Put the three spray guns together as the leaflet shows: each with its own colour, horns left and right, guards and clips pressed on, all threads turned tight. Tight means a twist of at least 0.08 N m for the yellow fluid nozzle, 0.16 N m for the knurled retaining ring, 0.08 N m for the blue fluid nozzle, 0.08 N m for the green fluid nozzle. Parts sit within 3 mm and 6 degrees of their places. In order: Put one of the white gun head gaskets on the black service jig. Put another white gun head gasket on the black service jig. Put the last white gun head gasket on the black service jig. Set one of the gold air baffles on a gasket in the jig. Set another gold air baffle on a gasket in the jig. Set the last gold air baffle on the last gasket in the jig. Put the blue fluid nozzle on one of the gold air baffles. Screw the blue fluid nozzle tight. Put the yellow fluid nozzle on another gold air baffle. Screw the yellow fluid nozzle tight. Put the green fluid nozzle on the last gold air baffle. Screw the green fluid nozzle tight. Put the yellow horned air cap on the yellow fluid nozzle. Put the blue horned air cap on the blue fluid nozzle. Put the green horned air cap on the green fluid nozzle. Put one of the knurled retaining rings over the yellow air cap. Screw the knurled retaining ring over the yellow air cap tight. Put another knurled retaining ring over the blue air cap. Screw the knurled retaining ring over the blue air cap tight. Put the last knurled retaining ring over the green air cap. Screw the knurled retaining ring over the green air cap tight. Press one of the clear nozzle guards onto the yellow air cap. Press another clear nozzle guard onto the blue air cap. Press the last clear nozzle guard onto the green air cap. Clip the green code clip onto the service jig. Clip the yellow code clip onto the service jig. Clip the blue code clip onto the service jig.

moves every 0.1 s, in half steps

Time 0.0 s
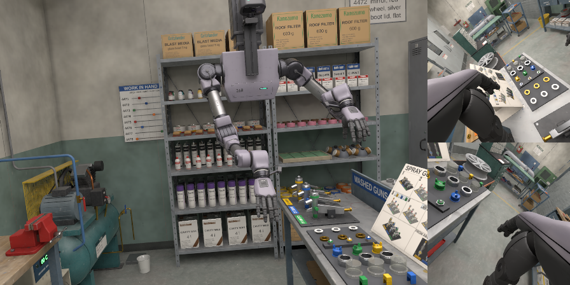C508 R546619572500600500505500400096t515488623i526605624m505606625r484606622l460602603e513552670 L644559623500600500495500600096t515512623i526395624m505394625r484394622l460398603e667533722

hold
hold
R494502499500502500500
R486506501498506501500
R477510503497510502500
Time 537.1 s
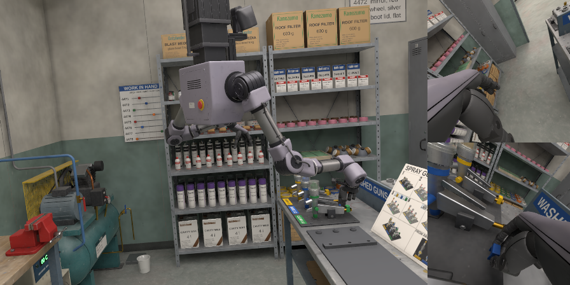C508 R639642644485598512526492596010t514533624i522566627m505551621r488543555l472540551e569575591 L537579766500600500414500448096t515512623i526395624m505394625r484394622l460398603e438553740

Rt500499499m500502500
Rt500495499i500504499m500507501r500500501
Rt501492500i501506498m500515503r500498505l500499504
Rt501490501i501507499m500517504r500499505
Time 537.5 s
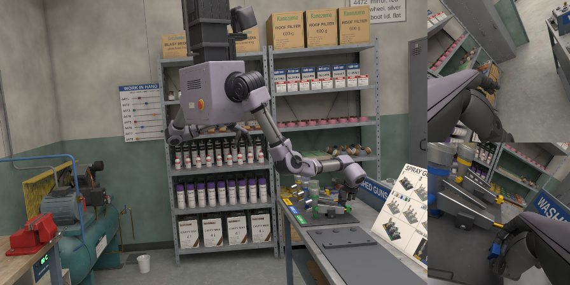C508 R639642644485598512526492596024t514528624i523571625m505562623r488542558l472540553e569575591 L537579766500600500414500448096t515512623i526395624m505394625r484394622l460398603e438553740

Ri500503500r500499505l500499504
Ri500499500m500506502r500499505l500499504
Ri500498500r500499505l500499504
Rr500499504l500499503
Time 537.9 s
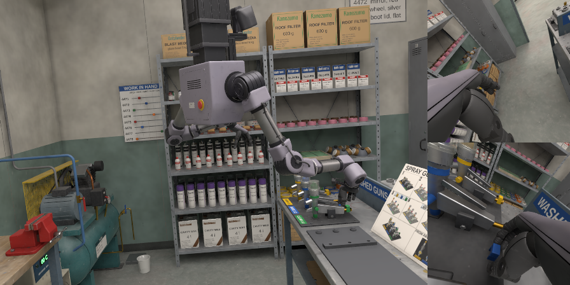C508 R639642644485598512526492596034t515522625i523572626m505570625r489541565l473539558e569575591 L537579766500600500414500448096t515512623i526395624m505394625r484394622l460398603e438553740

Rm500501500l500499502
hold
hold
R497498502495494494500t500501500i500499500
R494498505491490489500
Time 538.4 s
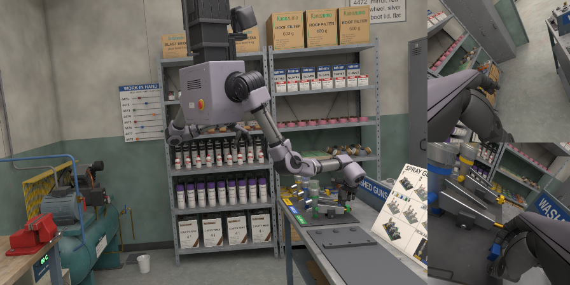C508 R639641645488599509523494597034t515522625i523571626m505571625r489540566l473538559e569575591 L537579766500600500414500448096t515512623i526395624m505394625r484394622l460398603e438553740

R493500508490488487500
R495500507489488486500
R495498507489488486500
R494500505490488487500
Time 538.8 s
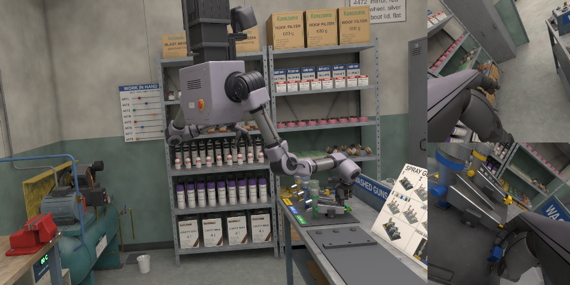C508 R638641646498600501514499599033t515523625i523571626m505571625r489540566l473538559e565576594 L537579766500600500414500448096t515512623i526395624m505394625r484394622l460398603e438553740

hold
R500500500499498498500
hold
hold
R501500502502500499500
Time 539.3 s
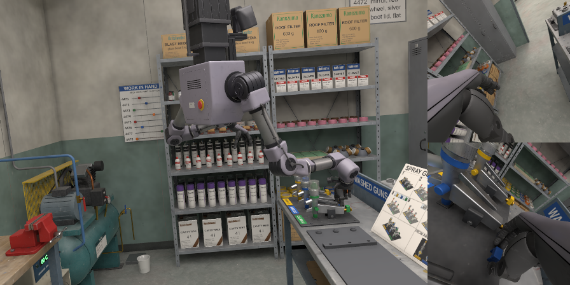C508 R638641646500600500512500599033t515523625i523571626m505571625r489540566l473538559e564577595 L537579766500600500414500448096t515512623i526395624m505394625r484394622l460398603e438553740

hold
hold
Rt500503500i500497500m500498500
Rt500506500i499494500m500495500
hold
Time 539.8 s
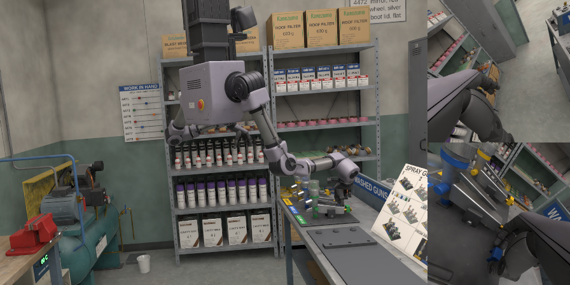C508 R638641646500600500512500599028t515525625i522568626m505569625r489540566l473538559e564577595 L537579766500600500414500448096t515512623i526395624m505394625r484394622l460398603e438553740

Rt500506500i499494500m500495500
Rt500505500i499494500m500495500
Rt500505500i499494500m500495500
Rt500500499i500499499m500495500
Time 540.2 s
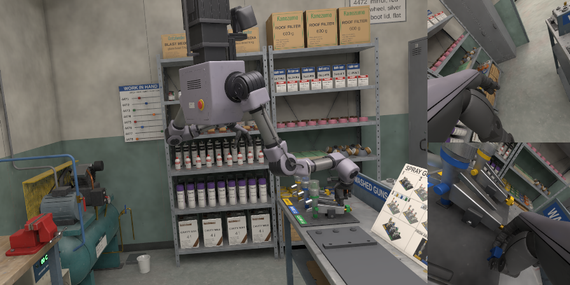C508 R638641646500600500512500599018t514530625i522562626m505564626r489540566l473538559e564577595 L537579766500600500414500448096t515512623i526395624m505394625r484394622l460398603e438553740

R500502500t501508498i500495498m500498499
Rt503522493i499489496m500493496r500500498l500500498
Rt504533486i499483494m500488493r500500497
Rt505535484i498482493m500485493l500500497
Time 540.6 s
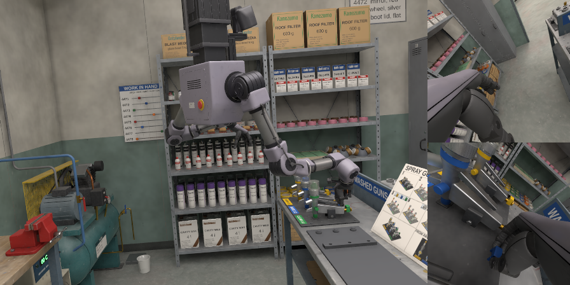C508 R638642646500600500512500599015t514532624i522562625m505562625r489540564l473538558e564577595 L537579766500600500414500448096t515512623i526395624m505394625r484394622l460398603e438553740

R500494500t505533485i498481493r500500497
R500486500r500500497l500500498
R500474500t504525490i499484494m500489495l500500498
R500464500t504522492i499485495m500490496r500500497l500500498
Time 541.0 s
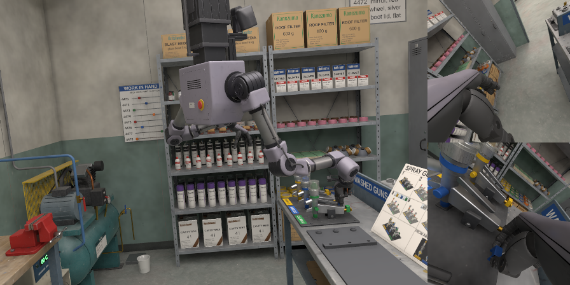C508 R638639646500600500512500599014t514533624i522562626m505563625r489540561l473538555e564577594 L537579766500600500414500448096t515512623i526395624m505394625r484394622l460398603e438553740

R501454507500498500500l500501498
R501450517500496500500r500501497l500501498
R501454537500496500500
R501464553500494500500t504523491r500501498l500501498
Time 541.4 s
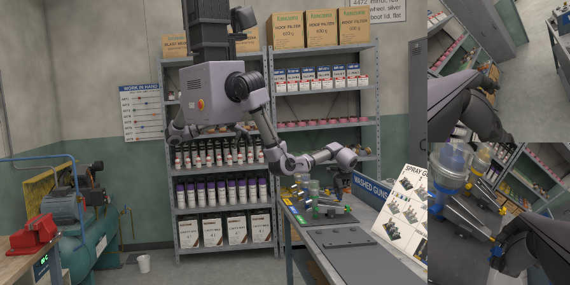C508 R638628650500600500510500600015t514532624i522562626m505563625r488541557l473539553e564577596 L537579766500600500414500448096t515512623i526395624m505394625r484394622l460398603e438553740

R502484557500492500500
R504502553500492500500
R502516534r500502499l500501499
R499522518
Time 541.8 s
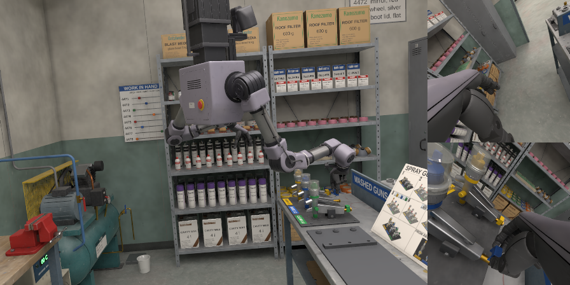C508 R639628661500600500505500600015t514532624i522562626m505563625r488542556l472540551e566575606 L537579766500600500414500448096t515512623i526395624m505394625r484394622l460398603e438553740

R499516506
hold
hold
hold
